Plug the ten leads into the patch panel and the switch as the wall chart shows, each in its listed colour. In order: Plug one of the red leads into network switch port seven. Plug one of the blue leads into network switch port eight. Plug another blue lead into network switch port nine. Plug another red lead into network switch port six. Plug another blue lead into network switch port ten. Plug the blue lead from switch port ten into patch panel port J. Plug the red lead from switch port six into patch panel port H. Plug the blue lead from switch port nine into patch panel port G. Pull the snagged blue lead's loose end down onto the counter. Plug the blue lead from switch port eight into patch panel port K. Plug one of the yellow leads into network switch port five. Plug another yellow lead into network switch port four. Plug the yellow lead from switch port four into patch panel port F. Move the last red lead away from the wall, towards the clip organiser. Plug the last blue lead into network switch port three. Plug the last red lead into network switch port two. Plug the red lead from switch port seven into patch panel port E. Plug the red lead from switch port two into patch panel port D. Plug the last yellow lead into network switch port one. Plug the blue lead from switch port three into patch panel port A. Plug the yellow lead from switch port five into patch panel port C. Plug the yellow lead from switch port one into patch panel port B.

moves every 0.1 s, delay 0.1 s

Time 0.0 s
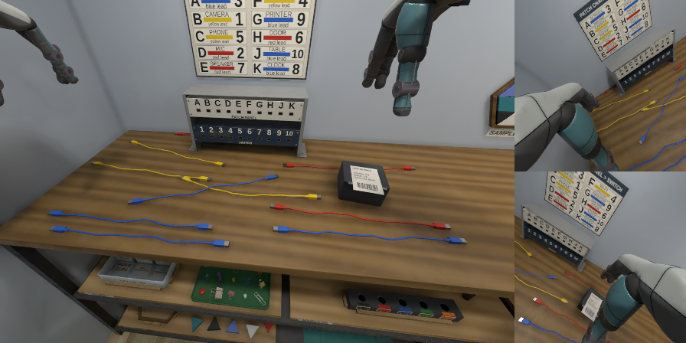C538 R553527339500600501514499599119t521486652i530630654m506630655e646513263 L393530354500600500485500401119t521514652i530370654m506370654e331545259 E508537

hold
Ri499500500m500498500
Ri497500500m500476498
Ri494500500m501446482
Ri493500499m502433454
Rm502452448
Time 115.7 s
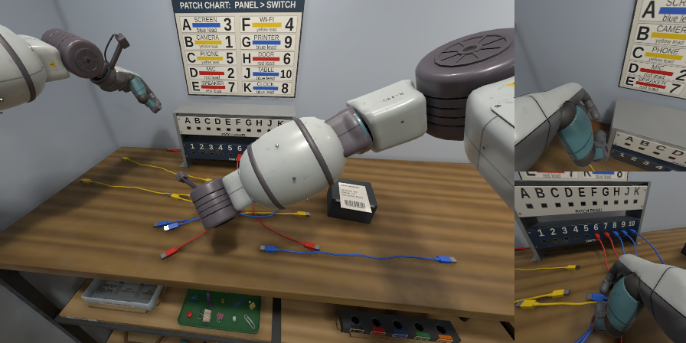C535 R467617371456584532559500581010t525534634i527575636m509554592e574519327 L416557422549584523542500409014t524466633i526418635m509446593e357519278 E495534

Ri500495500
Ri500495500
Rt499501500i500499500
R500498501t500504499i501498498m499500500
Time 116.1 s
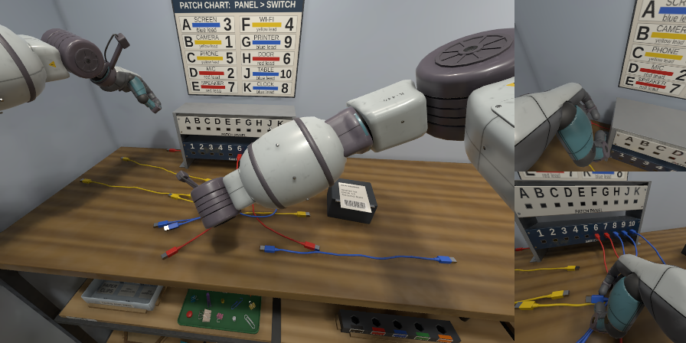C535 R467617371456584532559500581008t525533634i527569636m509554592e574519327 L416557422549584523542500409014t524466633i526418635m509446593e357519278 E495534

R500494501t500508498i501495497m500500497
R500489502t500511496i502491495m500499496
R501485501t500509497i501493497m500500496
R501483500t501508498i501493498m500500496e503486496
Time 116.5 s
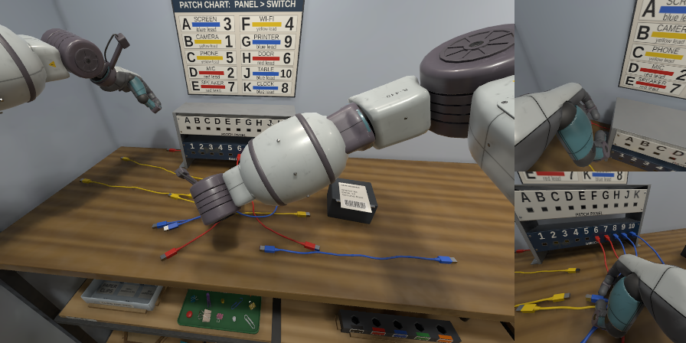C535 R467614371456584532559500581000t524539632i528566633m509554589e575517327 L416557421549584523542500409014t524466633i526418635m509446593e357518278 E495534

R500485499m500500496
R499491500t501509497i501492497m500500496
Rt501510496i502491496m500500496
Rt501511496m500500496
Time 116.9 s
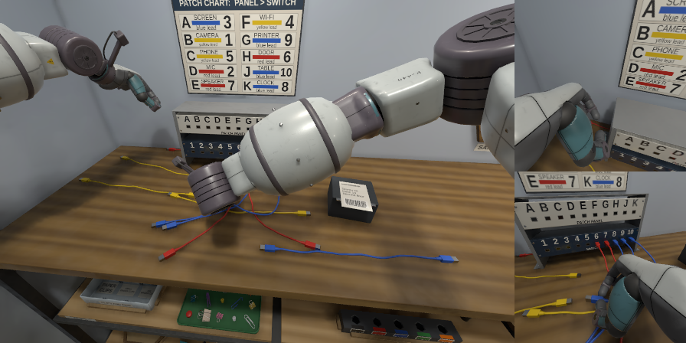C535 R467607371456584532559500581000t524539633i528565635m509554584e576512325 L416556421549584523542500409014t524466633i526418635m509446593e357518278 E495534

Rm500500496
Ri501491495m500501497
Rm500501498
hold
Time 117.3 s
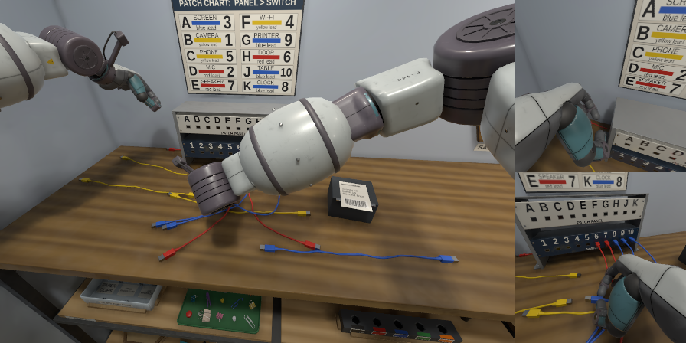C535 R467607371456584532559500581000t524540634i530565635m509555580e576512325 L416556421549584523542500409014t524466633i526418635m509446593e357518278 E495534

hold
R500498500
R500490499
R500480498
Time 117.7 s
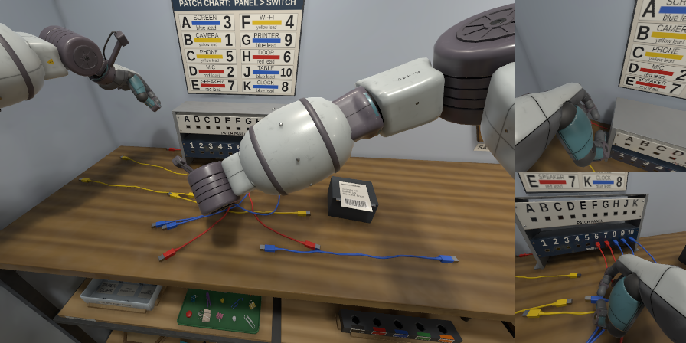C535 R467607371456584532559500581000t524540634i530565635m509555579e576512325 L416556421549584523542500409014t524466633i526418635m509446593e357518278 E495534

R502470496498502501500
R504466496495504503500t503511495m500501499e512479491
R509472501491508505500e514486492
R512481506488511507500e516495494
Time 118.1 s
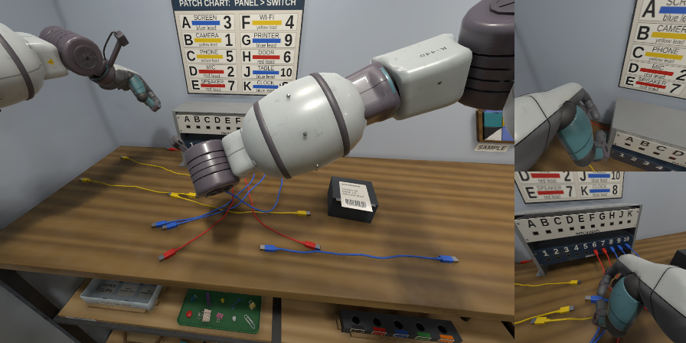C535 R468595370455584530562505578000t524540634i530565635m509556579e579506323 L416556421549584523542500409014t524466633i526418635m509446593e357518278 E495534

R513489509486512508500
R513490511487512509500
R513490510487512509500
R514490510488512509500
